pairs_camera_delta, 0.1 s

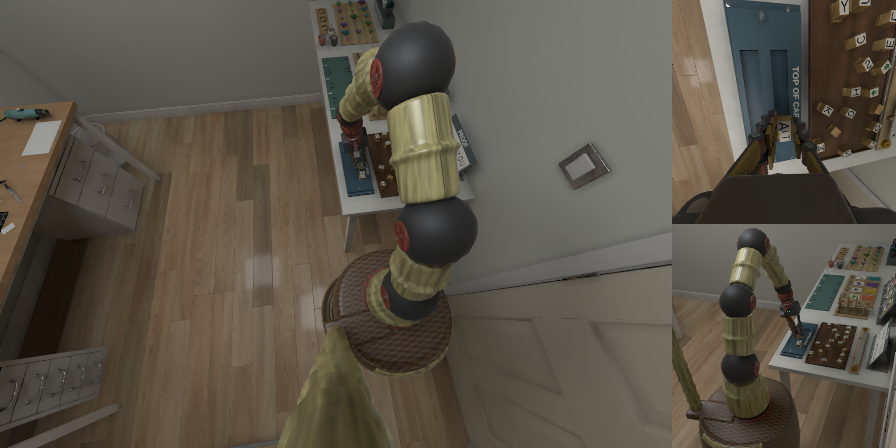R 102 -260 958, 22 33 92, 97 -20 -16, 21. Base. Camera 869, 0 -37 -93

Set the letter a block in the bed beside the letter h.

position x=+0 y=+1 z=+2 grip=-10 | base forward=+0 left=+0 turn_left=+0.0
